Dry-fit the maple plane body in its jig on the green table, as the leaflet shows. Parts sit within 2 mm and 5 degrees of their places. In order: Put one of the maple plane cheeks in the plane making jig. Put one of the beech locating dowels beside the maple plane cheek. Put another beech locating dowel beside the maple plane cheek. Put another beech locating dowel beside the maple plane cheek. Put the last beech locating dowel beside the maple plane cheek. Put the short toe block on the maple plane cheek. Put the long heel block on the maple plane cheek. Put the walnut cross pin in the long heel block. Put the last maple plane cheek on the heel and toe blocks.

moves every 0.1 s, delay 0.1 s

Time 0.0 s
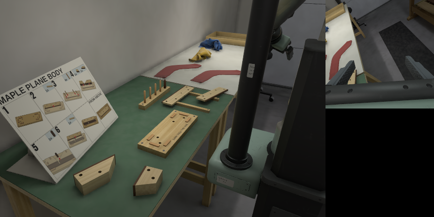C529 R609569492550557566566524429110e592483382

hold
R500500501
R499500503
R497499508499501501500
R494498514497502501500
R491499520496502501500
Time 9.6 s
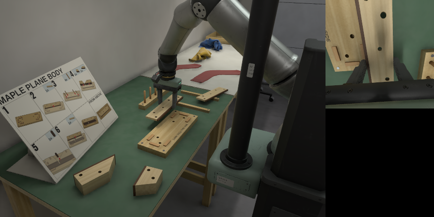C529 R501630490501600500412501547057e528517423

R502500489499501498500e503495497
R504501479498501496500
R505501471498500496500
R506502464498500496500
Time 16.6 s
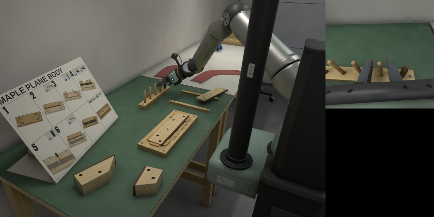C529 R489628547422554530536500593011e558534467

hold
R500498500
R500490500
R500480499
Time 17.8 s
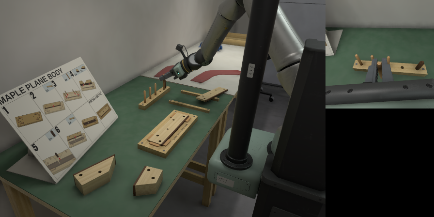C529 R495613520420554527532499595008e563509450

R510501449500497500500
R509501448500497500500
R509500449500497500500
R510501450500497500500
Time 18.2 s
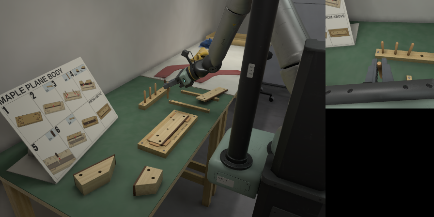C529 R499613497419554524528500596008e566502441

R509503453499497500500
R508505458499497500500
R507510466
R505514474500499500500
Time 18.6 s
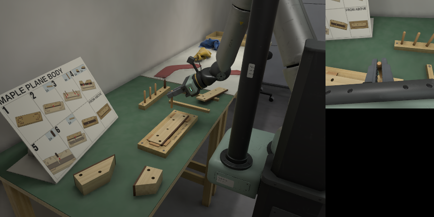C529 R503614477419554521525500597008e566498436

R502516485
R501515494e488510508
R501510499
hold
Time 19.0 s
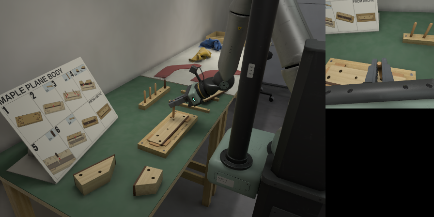C529 R504621471418554520524500597008e562502438

hold
hold
hold
R500502500
R500503500
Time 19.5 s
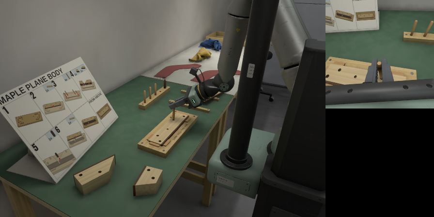C529 R504621471418554520524500597008e562502439

R500504500
R500505500
R500505500
R500505500
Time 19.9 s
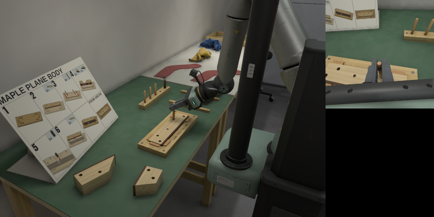C529 R504623471418554520524500597008e561504440

R500505500
R500505500
R500505500
R500505500
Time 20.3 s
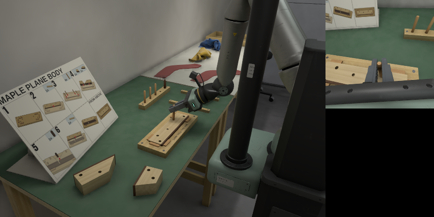C529 R504626471418554520524500597008e560505442

R500506500
R500506500
R500505500
R500504500
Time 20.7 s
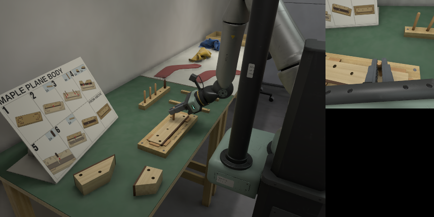C529 R504628471418554520524500597008e558507444

hold
R500500500
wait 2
R500500500500499500522
hold
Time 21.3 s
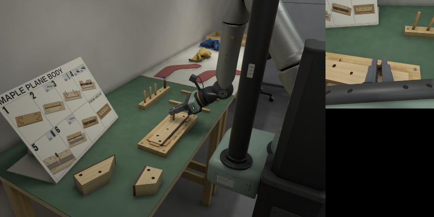C529 R504628471418554520524500597011e558507444

hold
hold
R500495500
R500486500
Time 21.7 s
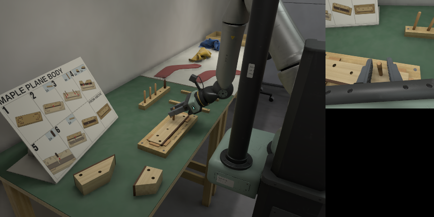C529 R504628471418554520523500597030e559507444

R499477504
R498471511500501499500
R495475523500502499500
R492485536500502500500
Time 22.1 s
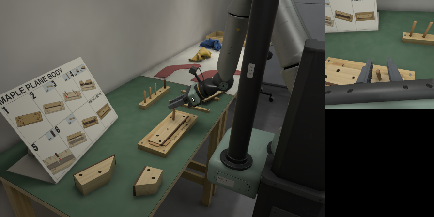C529 R503617475419555520524500597030e565499437

R490495545500503500500
R489499548500503500500
R489500549500503500500
R489501549500503500500e493516518
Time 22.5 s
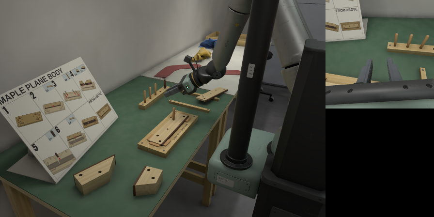C529 R499615495420555523528500596030e565504444

R489501549500504500500e492517517
R489501548500504500500e494518518
R490502547501503500500e495519519
R489503544501503500500e494520519
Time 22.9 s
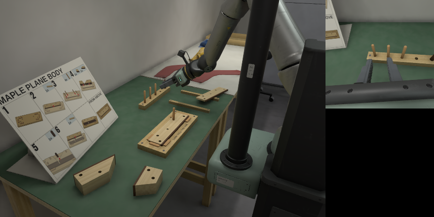C529 R494616517421555527533500595030e562512452

R488507539e492522518
R487511532500502501500
R487516523
R487519512
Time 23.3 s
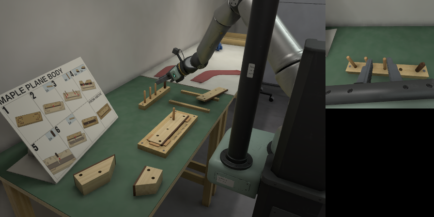C529 R489620533422555530535500594030e559522460

R487520506
R489519504
R493514503
hold
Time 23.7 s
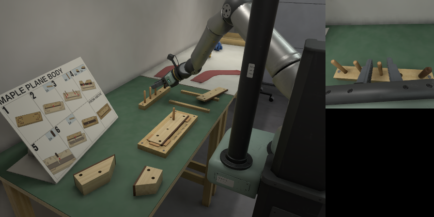C529 R484628536422554530536500593030e556530463

hold
hold
hold
R500500500500500500470
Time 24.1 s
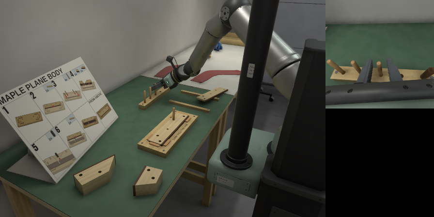C529 R484629536422554530536500593030e556530463

hold
hold
hold
R500495500
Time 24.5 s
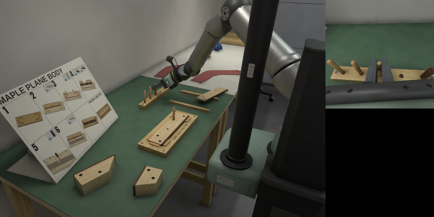C529 R484629536422554530536500593008e556530463

R500485500
R502475496
R506468489
R512470478500499500500e508469479
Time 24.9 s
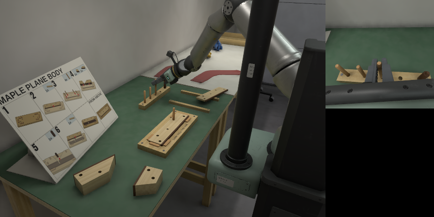C529 R485618534422554530536500593008e558522459

R519480467500497499500
R523490460500497500500
R525497456500497500500
R525500454499496500500
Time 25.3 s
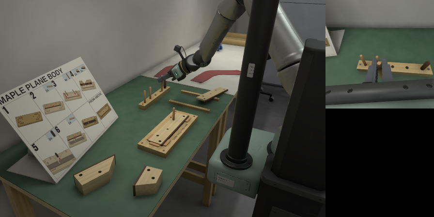C529 R494613517421554528533499595008e564509450

R525501454499496500500
R526501455500497500500
R526501455500496500500e509485482
R525502457e507487484
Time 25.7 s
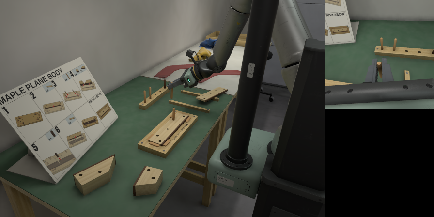C529 R506613497419554524528499596008e569501442

R522504459500497500500
R519508465500497500500
R515513473499497500500
R510516483
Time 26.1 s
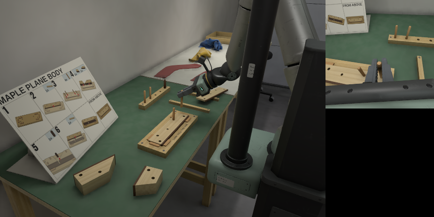C529 R514616481419554520524500597008e571499439

R505517492
R501513497
R500506499
hold
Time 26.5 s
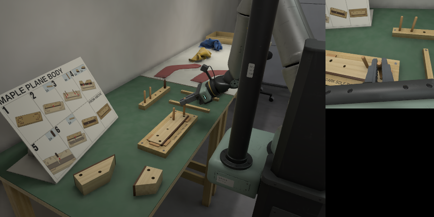C529 R515621479418554520524500597008e569502443

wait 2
R500501501
R500503501
R500504501
R500505500
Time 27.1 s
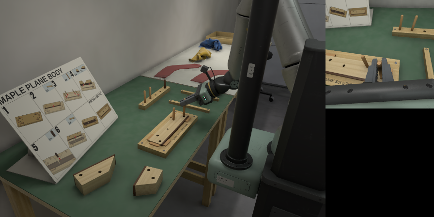C529 R516622479418554520524500597008e569503444

R500505500
R500505500
R500505500
R500506500
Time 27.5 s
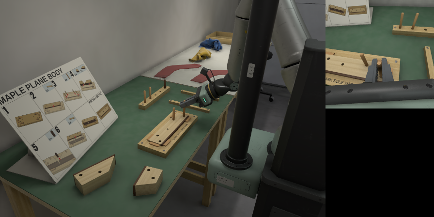C529 R516625479418554520524500597008e568505446

R500506500
R500505500
R500505500
R500505500
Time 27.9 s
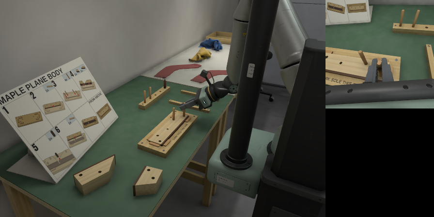C529 R516627479418554520524500597008e567507448

R500505500
R500505500
R500502500
hold
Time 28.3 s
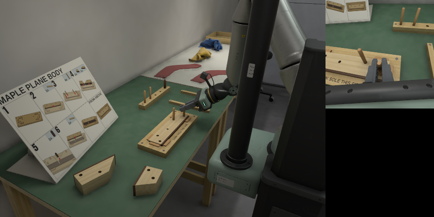C529 R516628479418554520524500597008e566508449

R501500500
hold
hold
R500500500500500500522
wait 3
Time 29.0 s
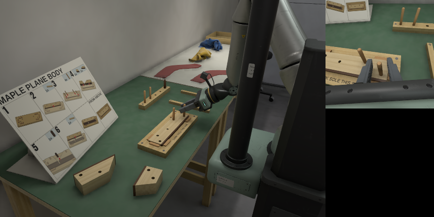C529 R516628479418554520524500597030e567508449

R500499500
R500491500
R499483501
R493478509
R486477519500500499500
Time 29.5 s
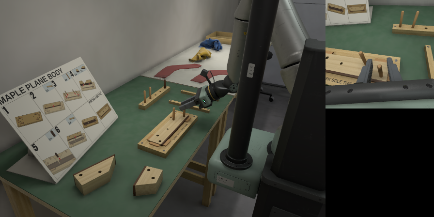C529 R515623480418554520524500597030e569503445

R479484528
R474493534500500499500e491506503
R472499538e487512509
R471499538500500499500
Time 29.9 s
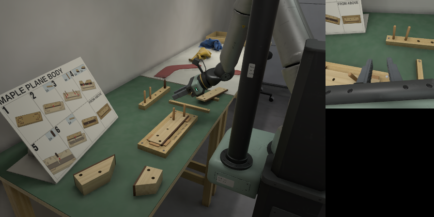C529 R505618493419555520523500597030e566505445

R472500538
R472501538
R473502536500500499500
R474504534
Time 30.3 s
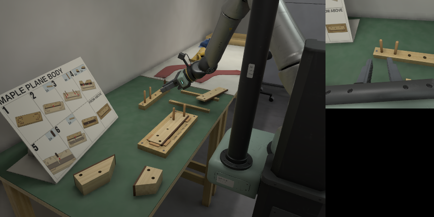C529 R493618510420557519523500597030e562512452

R475507530
R478510524e484521511
R481514516e485520509
R484518509
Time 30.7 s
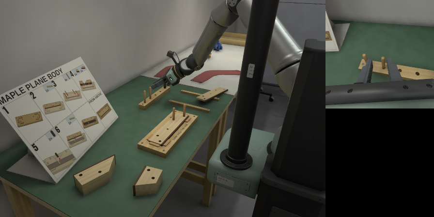C529 R482621522420557519523500597030e556522457

R489519505500501500500
R491515502
R495508500
R499503500
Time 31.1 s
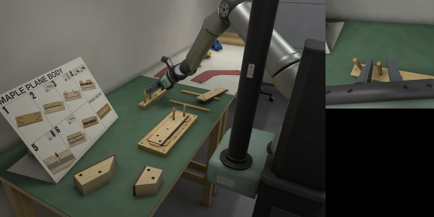C529 R477628524420557519524500597030e553527460

hold
hold
R500500500500500500470
hold
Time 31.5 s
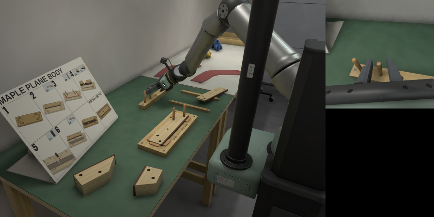C529 R477629524420557519524500597019e553527460

hold
hold
R500495500
R500486500
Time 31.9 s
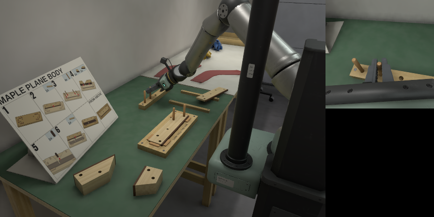C529 R477628525420557519524500597008e553527460

R501477496500499499500
R502471489500498499500
R503472477500495500500
R504482463500492500500
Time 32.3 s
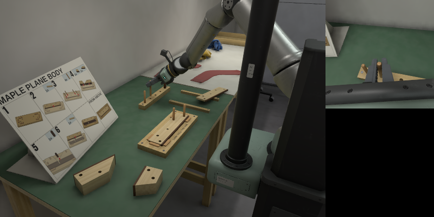C529 R478616519420558517520500598008e556518454

R506492454500490500500e505480483
R507496450500490500500
R507498449499490500500
R507499448499489500500
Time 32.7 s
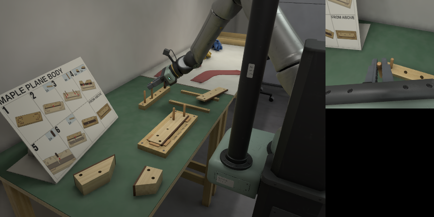C529 R481614498418558505506500600008e559509447

R508499448500489500500
R507499448500489500500
R507499448499489500500
R508499448499489500500e501489484
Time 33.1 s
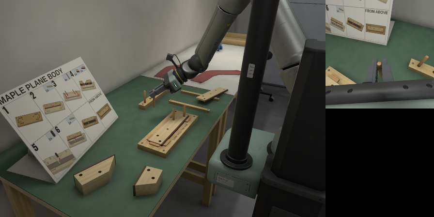C529 R484613475419558492490500599008e562503440

R508498448500489500500
R507499449500489500500
R508499450499489500500
R508500451500490500500
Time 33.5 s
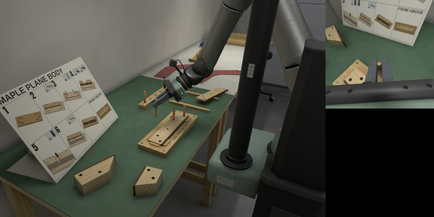C529 R488613452421557478474500596008e563499434

R507501454500490500500
R506504460499491500500
R505509469499493500500
R504514479500496500500
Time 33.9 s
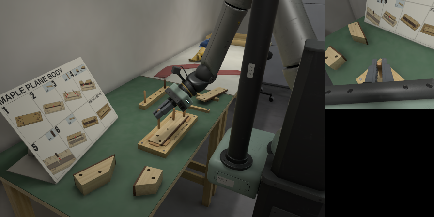C529 R490615434424557468461500592008e562497431

R502516489500498500500
R501517495
R500513499
hold
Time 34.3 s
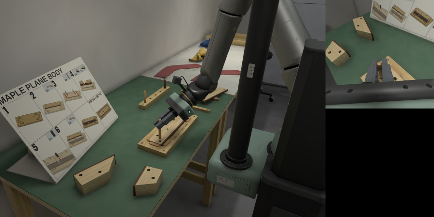C529 R491621431425557467460500591008e558502435

hold
hold
R500501500
R500502500
R500503500
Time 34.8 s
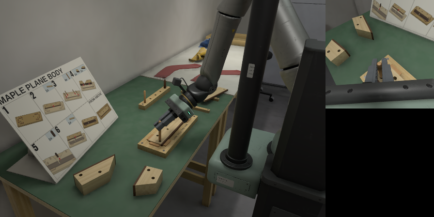C529 R491622431425557467460500592008e558502435

R500504500e495502500
R500505500
R500506500
R501505500
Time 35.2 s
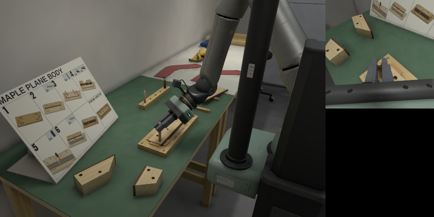C529 R491624431425557467460500592008e556503436

R500505500
R500505500
R500505500
R500505500
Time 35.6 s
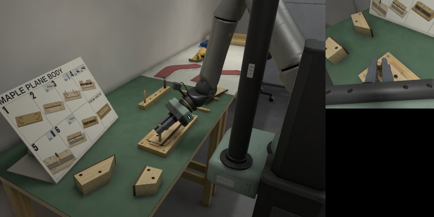C529 R491626431425557467460500592008e554505438

R500505500
R500505500
R500505500
hold
